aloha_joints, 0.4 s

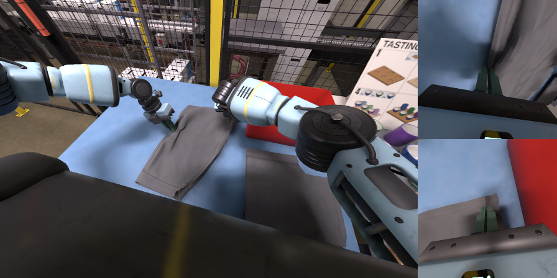R joints 111 -12 -111 42 -113 62 -115, 688 38 32, 53 -12 -84, 0 -99 14, 2. L joints -55 129 55 90 120 -49 24, 531 276 20, 1 -39 -92, 1 -92 39, 5. Torso joints 408. Base. Head 14 54. Camera 183 18 503, 56 14 -81, 25 -97 0
[-0.960, 2.258, 0.955, 1.576, 2.087, -0.863, 0.416, 0.05, 1.930, -0.208, -1.945, 0.738, -1.968, 1.089, -2.015, 0.02, 0.408, 0.000, 0.000, 0.000, 0.251, 0.951]

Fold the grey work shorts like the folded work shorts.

[-0.926, 2.241, 0.908, 1.565, 2.129, -0.866, 0.362, 0.06, 1.926, -0.210, -1.946, 0.734, -1.968, 1.088, -2.016, 0.03, 0.409, 0.000, 0.000, 0.000, 0.251, 0.951]
